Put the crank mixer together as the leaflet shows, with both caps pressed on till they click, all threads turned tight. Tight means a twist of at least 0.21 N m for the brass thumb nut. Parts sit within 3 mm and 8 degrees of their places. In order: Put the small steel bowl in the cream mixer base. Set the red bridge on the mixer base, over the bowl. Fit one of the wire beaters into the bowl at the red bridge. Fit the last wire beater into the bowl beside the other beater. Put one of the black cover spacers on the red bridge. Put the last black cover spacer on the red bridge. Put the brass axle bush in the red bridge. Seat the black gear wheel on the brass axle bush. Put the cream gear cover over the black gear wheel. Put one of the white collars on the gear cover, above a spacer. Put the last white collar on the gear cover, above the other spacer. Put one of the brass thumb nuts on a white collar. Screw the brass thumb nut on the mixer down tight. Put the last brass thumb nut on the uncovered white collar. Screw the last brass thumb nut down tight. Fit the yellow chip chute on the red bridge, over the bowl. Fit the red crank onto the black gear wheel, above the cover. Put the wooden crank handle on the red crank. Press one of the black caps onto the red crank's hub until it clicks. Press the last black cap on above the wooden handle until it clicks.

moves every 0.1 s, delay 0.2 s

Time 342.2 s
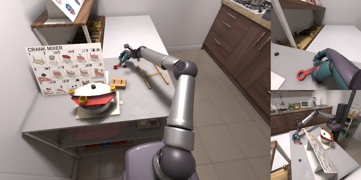C552 R472649442435576495486495599028t515525625i524568625m506569626r490542564l479539558e553589343

R495481497501491492500r500499501
R492490496502487489500
R490494496503483486500m500501500
R489496495504481485500
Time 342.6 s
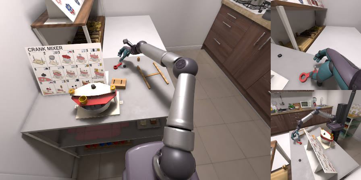C552 R471642441438578492482495598045t515517625i524577625m506577626r490541565l479539559e551585342

R489496493505481484500
R489497492506482484500
R490497490507482484500
R490498489508482484500
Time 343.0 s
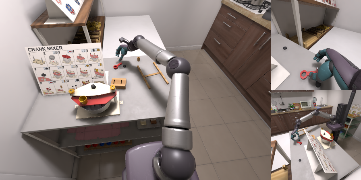C552 R468640440453587485463496593046t515516625i524577625m506577626r490540566l479539559e544587344

R491498489509483484500
R490499488510483484500
R491499488511483484500
R491499488512483485500
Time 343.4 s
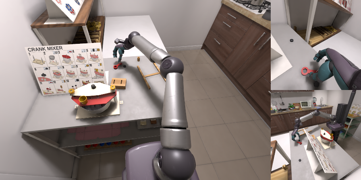C552 R466640437472595485446498584046t515516625i524577625m506577626r490540566l479539559e537586344

R491499487512482486500
R491500487511482488500
R493500488509484491500
R494499491506487494500
